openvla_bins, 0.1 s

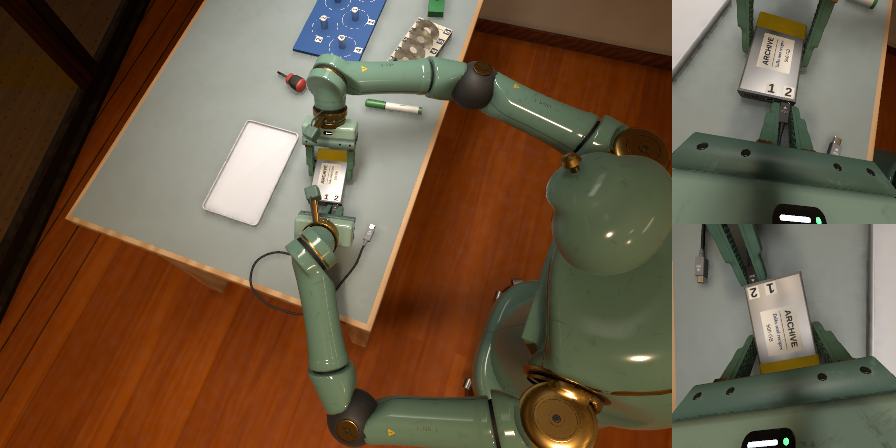R -12 -117 948, 0 78 63, -98 -12 15, 75. L -3 -26 912, 18 -37 91, 98 13 -15, 14. Camera 852, -9 -37 -92

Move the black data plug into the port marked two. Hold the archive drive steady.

128 128 128 128 128 128 137 128 130 127 128 128 128 0
